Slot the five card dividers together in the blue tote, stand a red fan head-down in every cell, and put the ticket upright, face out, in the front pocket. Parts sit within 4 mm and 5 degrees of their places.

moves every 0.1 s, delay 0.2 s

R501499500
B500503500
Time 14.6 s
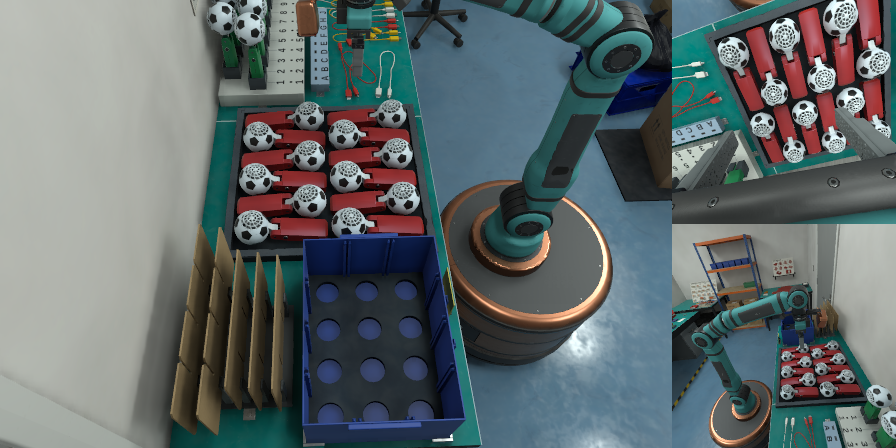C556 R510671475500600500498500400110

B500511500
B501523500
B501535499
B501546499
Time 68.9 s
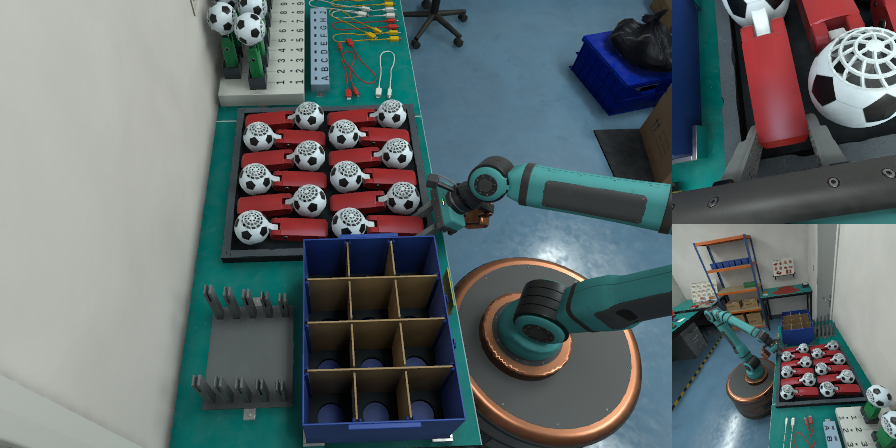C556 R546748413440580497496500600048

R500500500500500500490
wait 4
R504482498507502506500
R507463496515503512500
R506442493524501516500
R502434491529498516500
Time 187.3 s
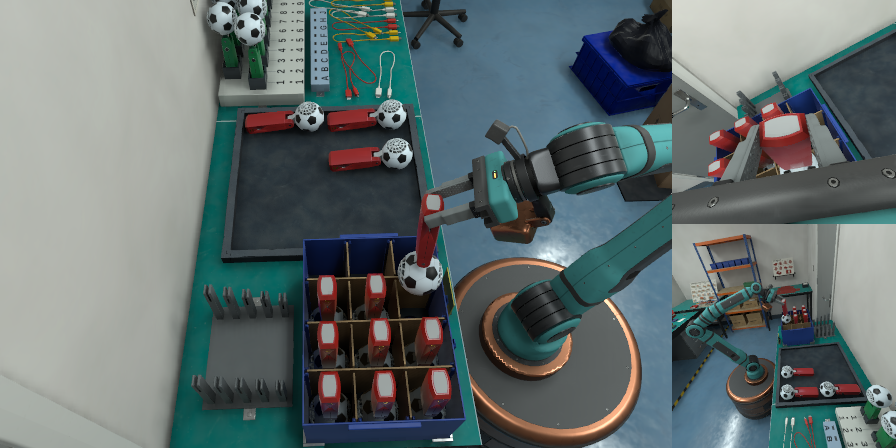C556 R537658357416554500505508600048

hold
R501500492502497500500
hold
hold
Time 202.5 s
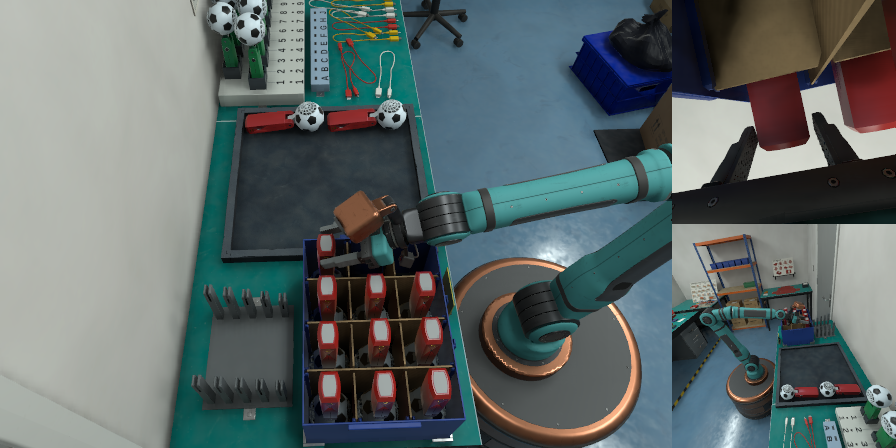C556 R492701371407537496504500400062

R493485501495501501500
R484470503489501502500
R475464512487502501500
R472469524489503499500
R472477537491503497492
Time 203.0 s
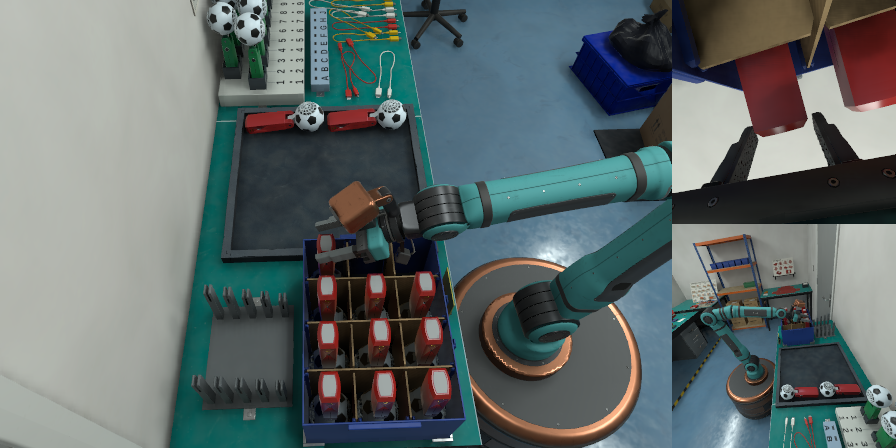C556 R487693372407536494503490401062

R473490551493503493500
R475502564494502489500
R477514573496501485500
R480519577498499482500
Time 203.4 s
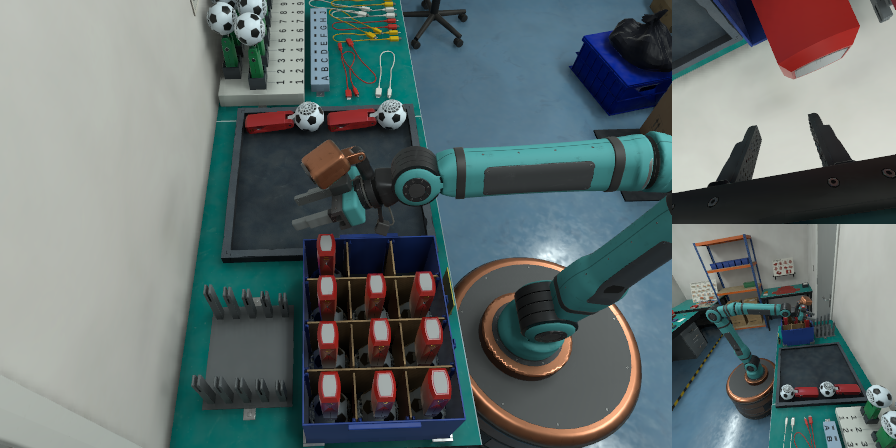C556 R477689388410543493499481402054

R483523578500498479500
R484525579501497477500
R485527579503497475500
R486527578504496474500
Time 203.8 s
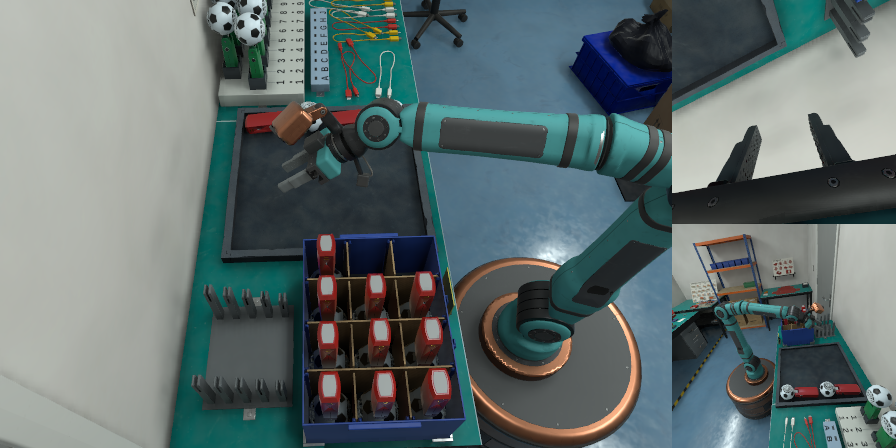C556 R470696415423563490496480402054

R487528578505496473500
R487527578505495472500
R487527578506495472500
R487527578506495473500
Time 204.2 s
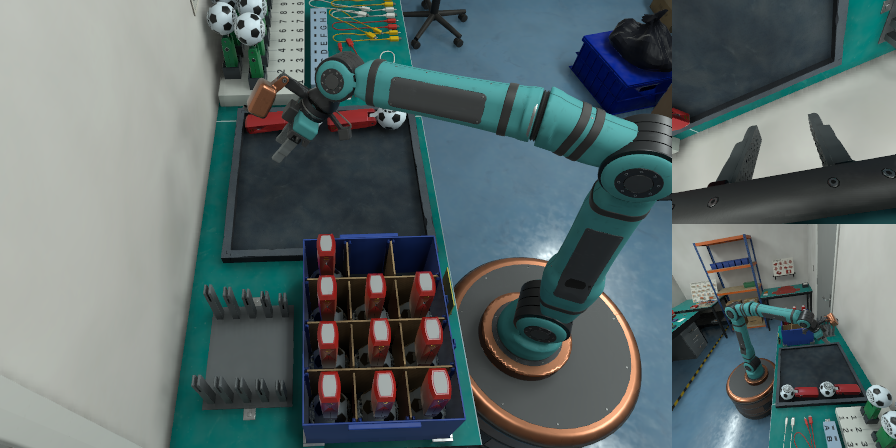C556 R464706443447584490497486401054

R487526578507495475500
R487526578507496476500
R486525578507496478500
R486525576506496480500
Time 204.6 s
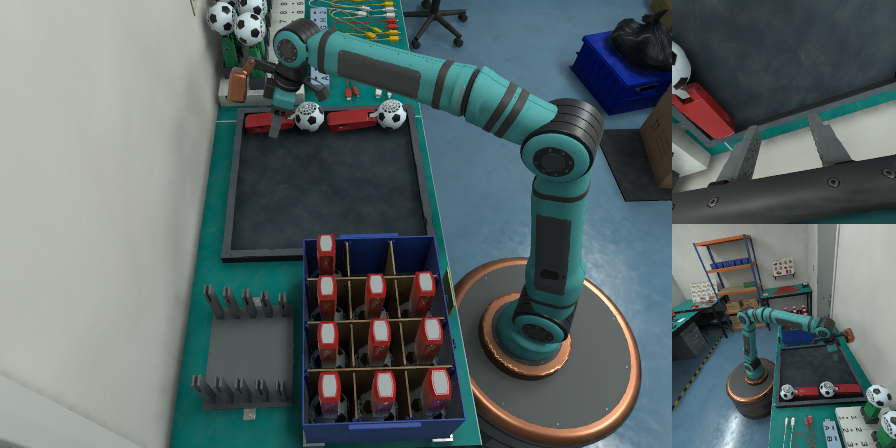C556 R458717474479598494500494400054

R488522568505497484500
R490518556504498488500
R494510533503499492500
R498503515
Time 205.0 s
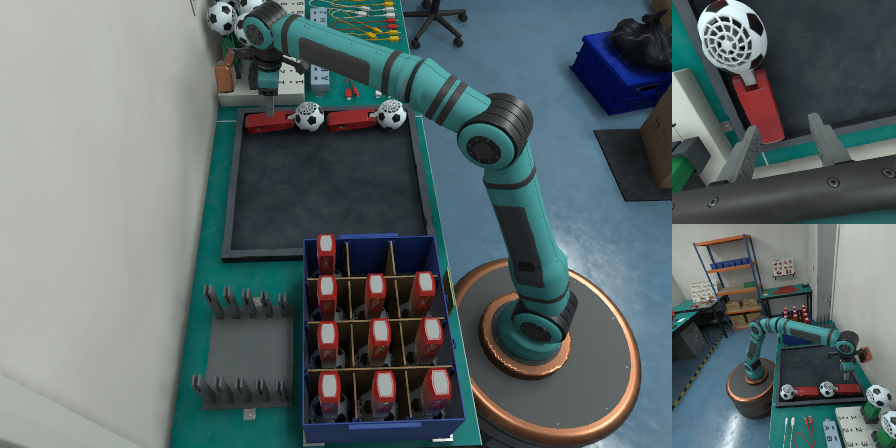C556 R454724496496600498503498400054

hold
hold
hold
hold
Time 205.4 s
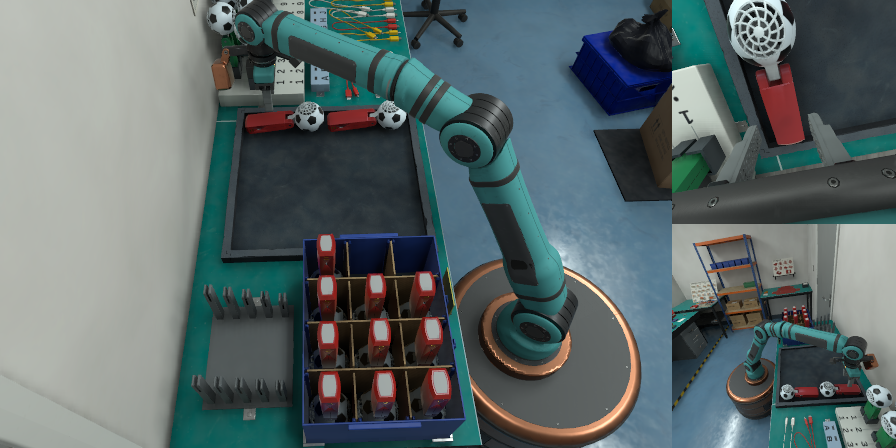C556 R453725500500600500504500400054

hold
hold
R501497498
hold
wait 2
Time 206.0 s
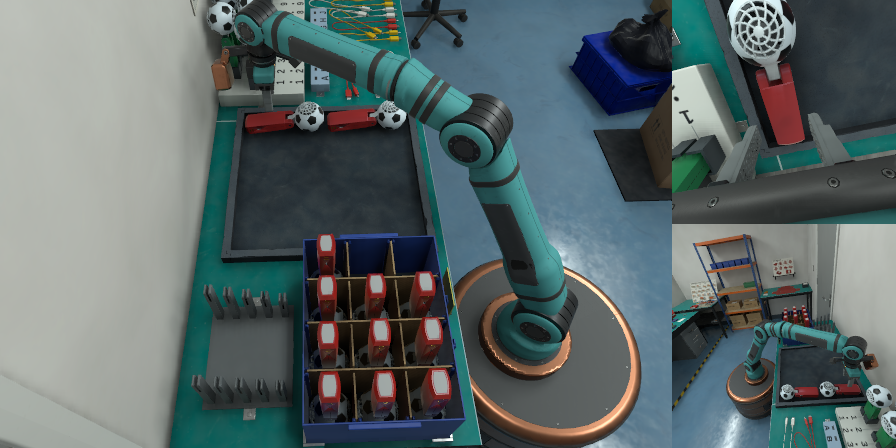C556 R453725499500600500504500400054

hold
R500509500
R500522501
R500539501
R501548501
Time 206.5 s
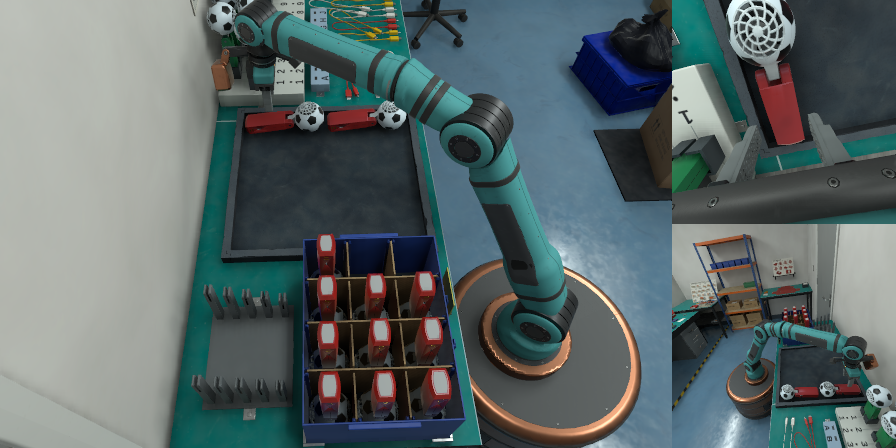C556 R453728500500600500504500400054

R501545500
R501535500
R501519499
hold
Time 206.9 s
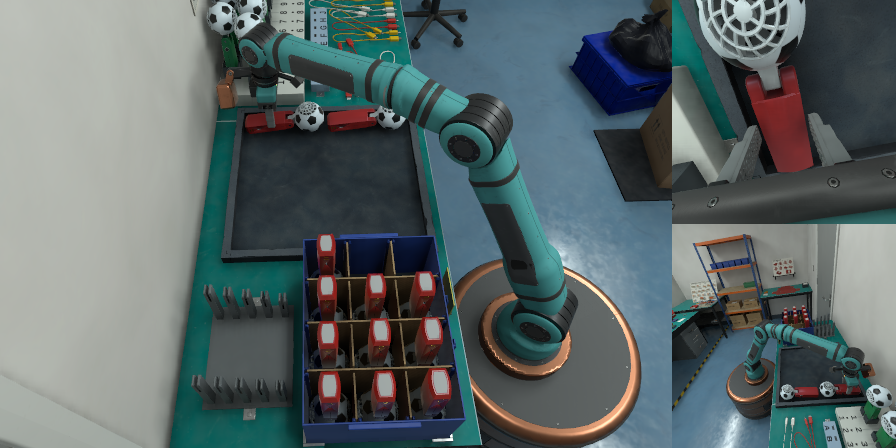C556 R453745500500600500504500400054

hold
R501498499
R501499499501500501460
R501499499501500500460
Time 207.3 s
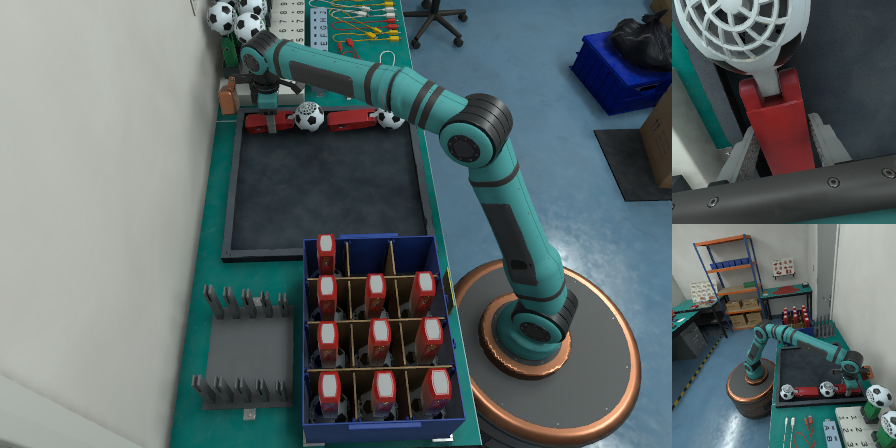C556 R453747500500600500504500400054

R501498499500500500460
R501498499500500500490
R501498499500500500490
R501498499500500500490
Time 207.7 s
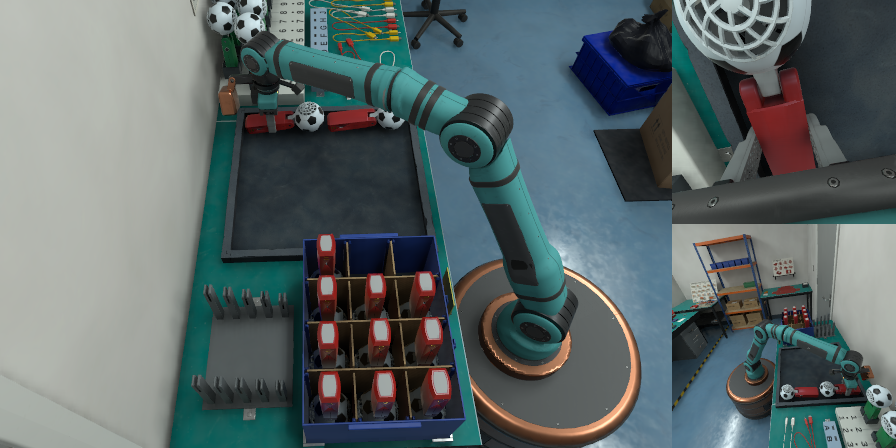C556 R453747500500600500504500400048

hold
hold
hold
hold
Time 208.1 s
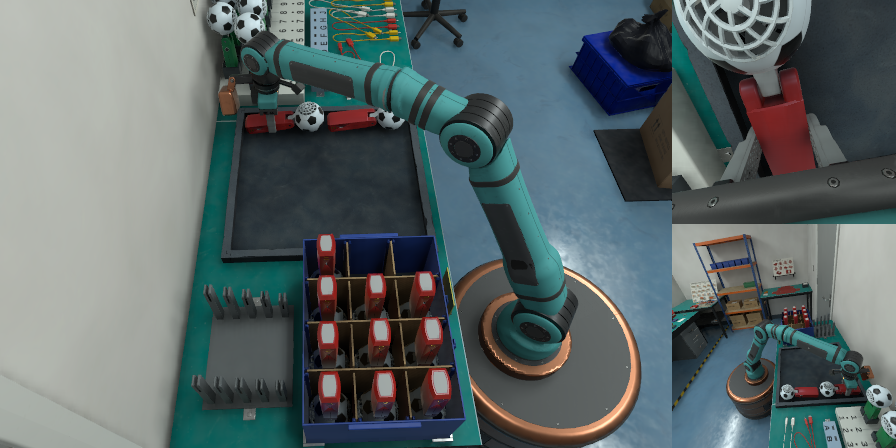C556 R453747500500600500504500400048

R507481495501499497500
R517464491502499493500
R538452482501500490500
R557455475500503488500
R573469470498505489500
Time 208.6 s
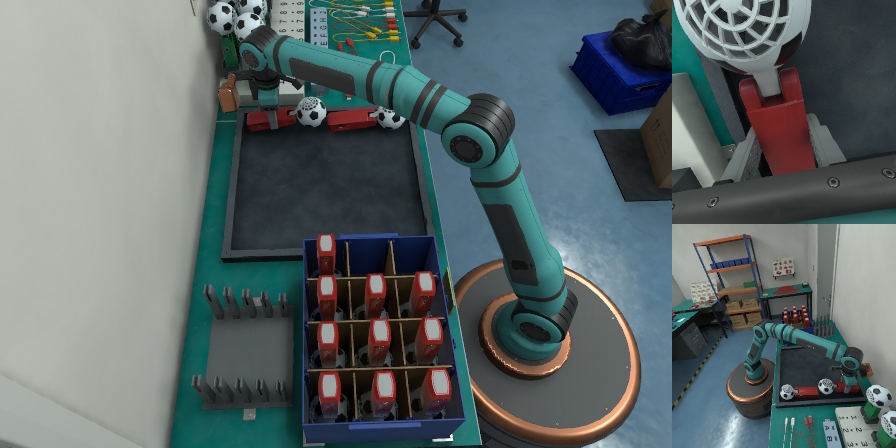C556 R461736496508600501505501400048

R578483468497506492500
R573507470498504497500
R562525474499501503500
R540541482501497510500
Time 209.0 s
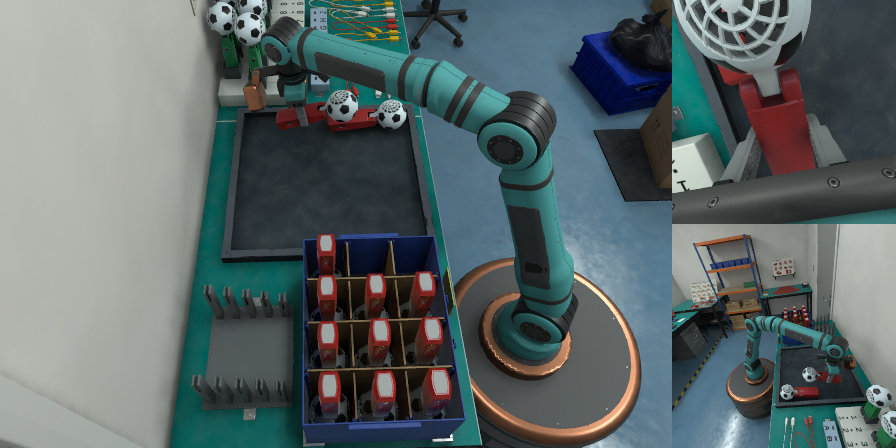C556 R484731488515599498499498400048

R521544490502495515500
R507532497502495513500
hold
hold
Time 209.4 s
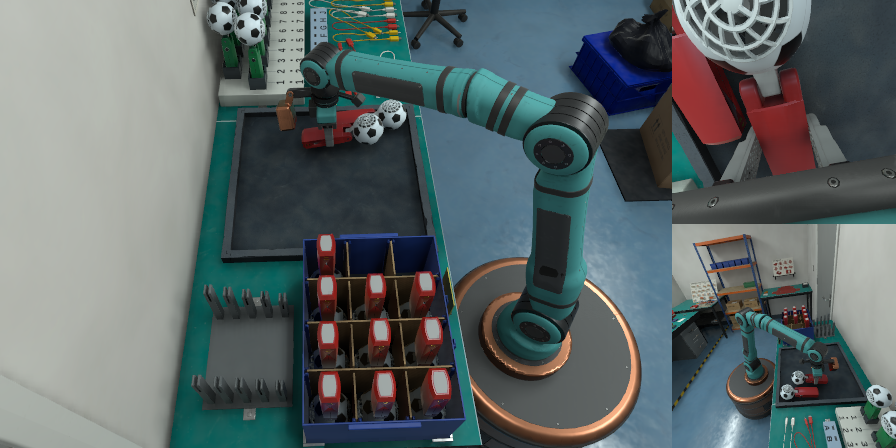C556 R494746483502600500504500400048

hold
R501498499500500500510
hold
hold
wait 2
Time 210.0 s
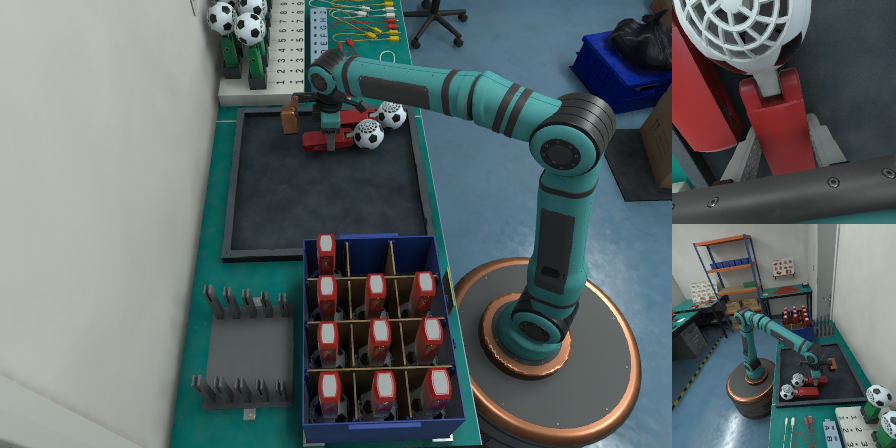C556 R494747483499600500505500400052

hold
R500499499500500499500
R495500498500500496500
R489500498500500490500
R482501498501500482500
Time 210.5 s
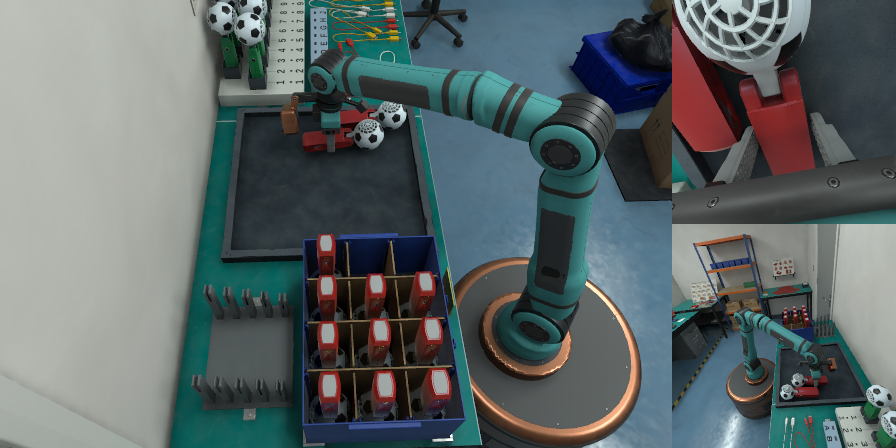C556 R494746483501600500505500400058

R479502499501500475500
R477502499502500471500
R478502499501500471500
R480501498501500476500
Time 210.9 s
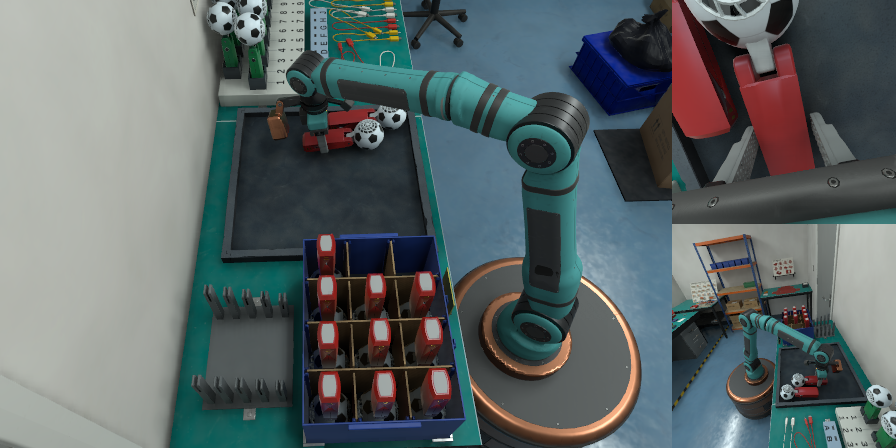C556 R488747483522598501505500400058

R485500499501500483500
R491499498501500491500
hold
hold
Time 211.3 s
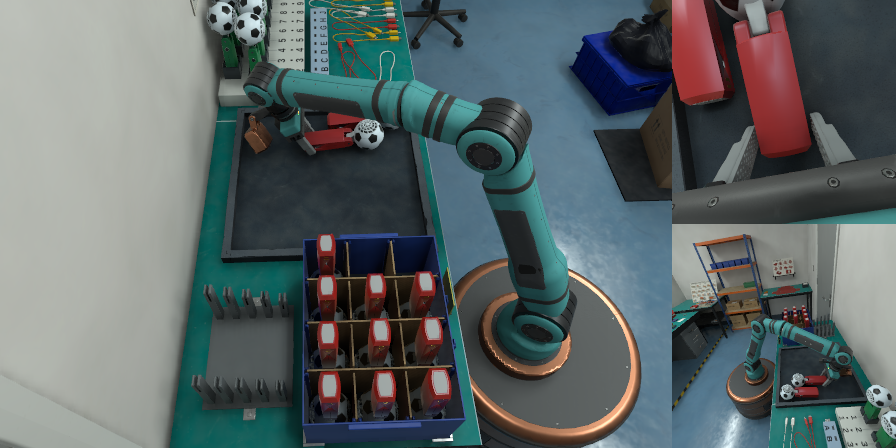C556 R480748483548588503505501400058

hold
hold
hold
hold
R501498500
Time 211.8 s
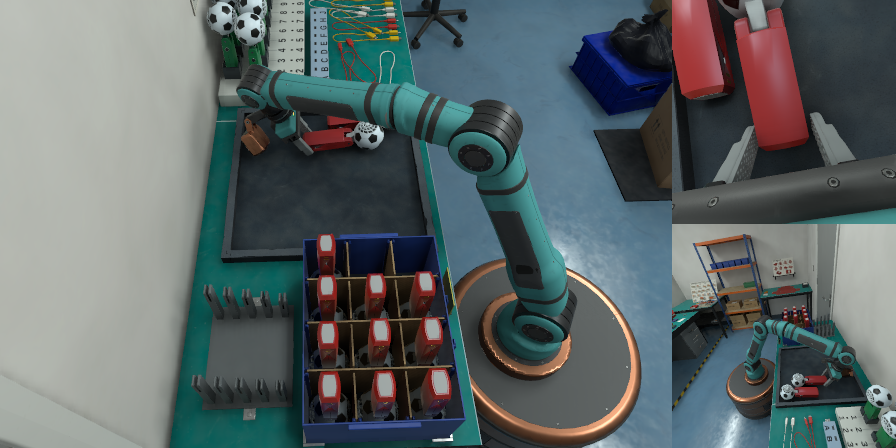C556 R480748482549587503505501400058

hold
R501499501
R501499500
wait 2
R501498499500500500460
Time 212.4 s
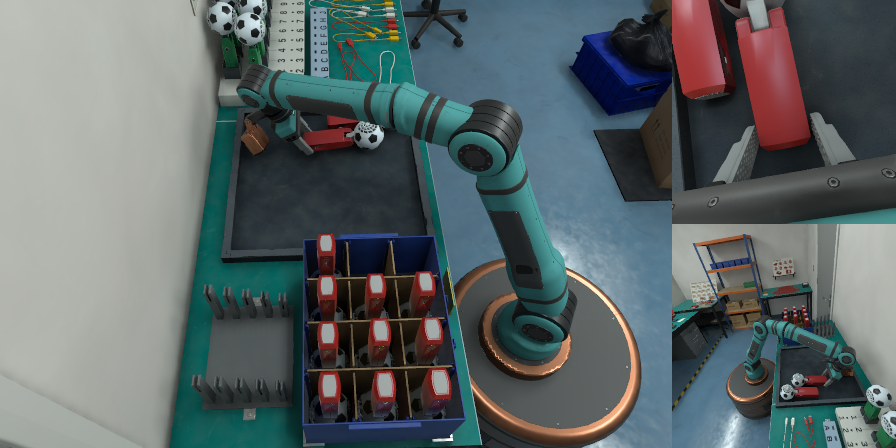C556 R480748483549587503505501400058

R501498499499500500460
R501498499499500500460
R501499499500500500490
R501499499500500500490
R501499499500500500490
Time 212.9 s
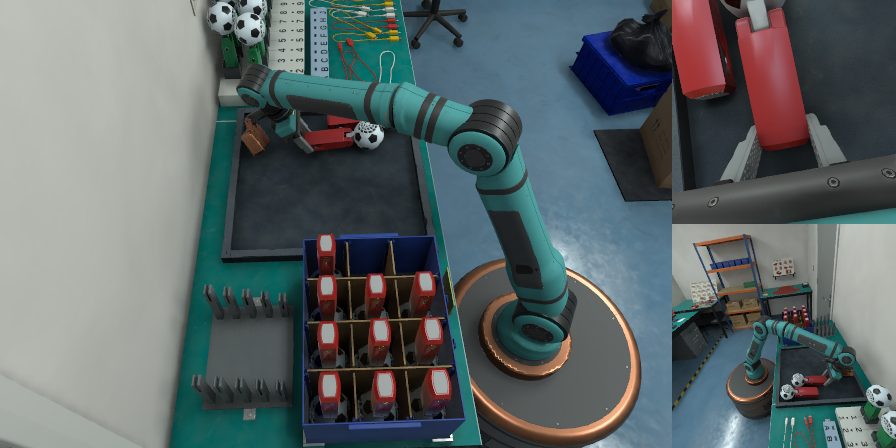C556 R480748483549587502505500400048

hold
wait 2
R497488498500499502500
R494477495500498504500
R495461488500497508500
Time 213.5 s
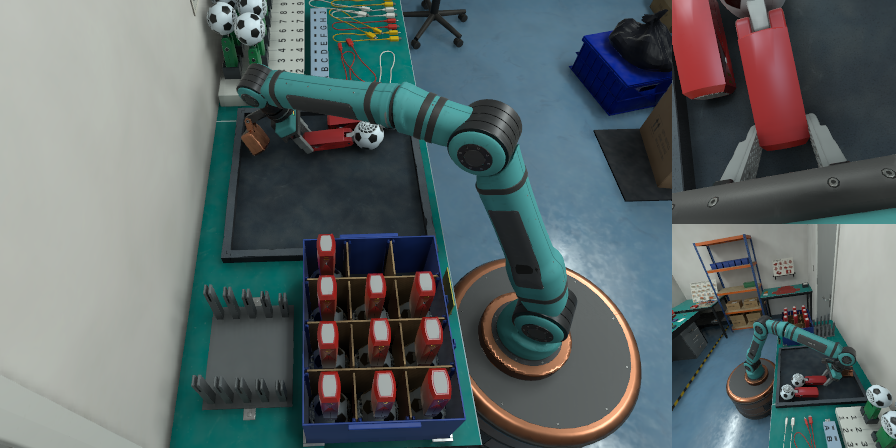C556 R479747483548588502505500400048

R499450480500497511500
R505440470499497514500
R508436460498498516500
R512436453498499518500
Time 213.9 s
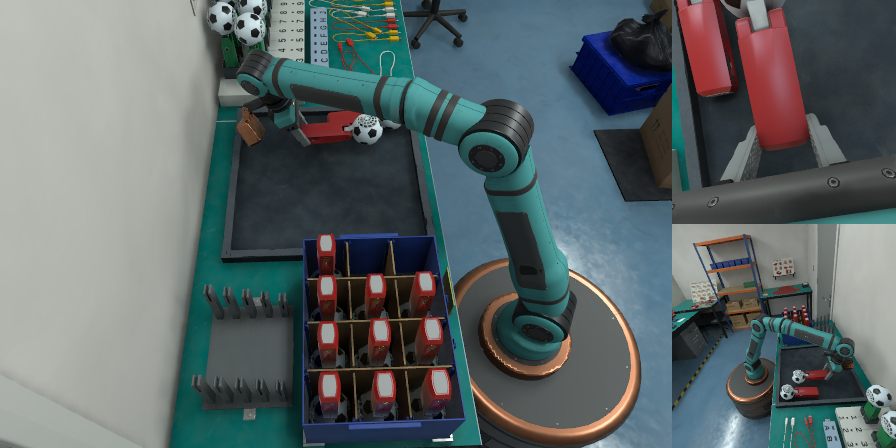C556 R479732477537593503509500400048

R513437449497500521500
R515439446497500523500
R515441444497501525500
R516443442497501526500
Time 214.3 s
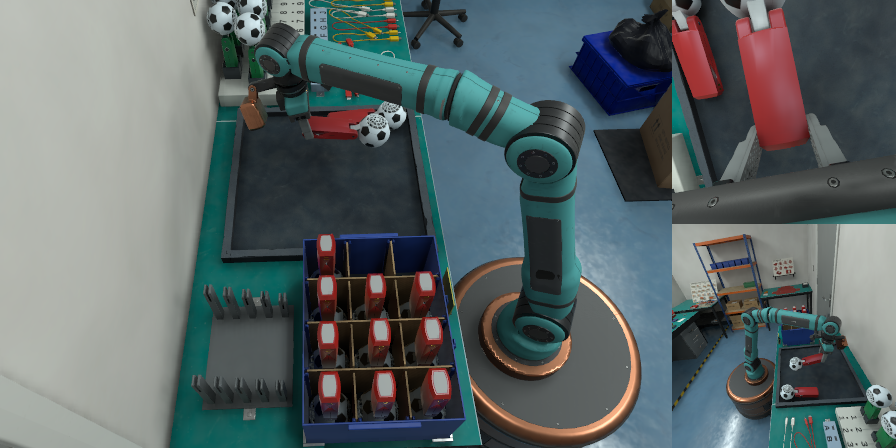C556 R483711460514599500510499400048

R517444441496501527500
R518446440496501527500
R518446438496502528500
R519448437497502528500
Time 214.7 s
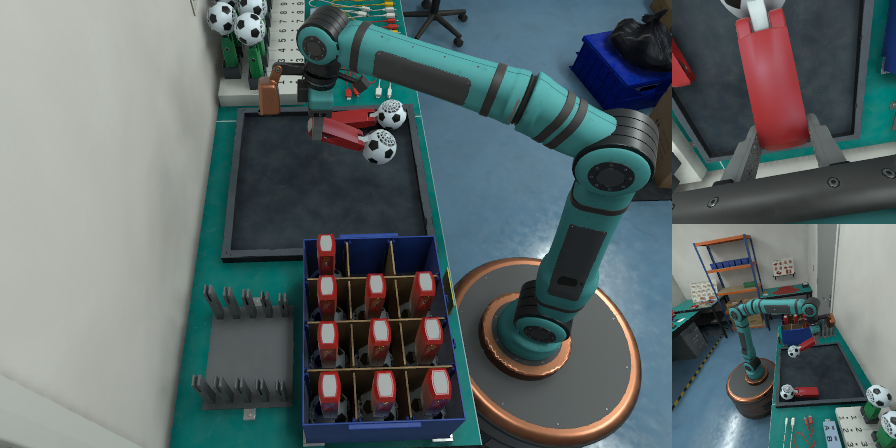C556 R489689437477597496509498400048

R521449436497502529500
R522452435497502529500
R523454434497502528500
R524457434498501527500
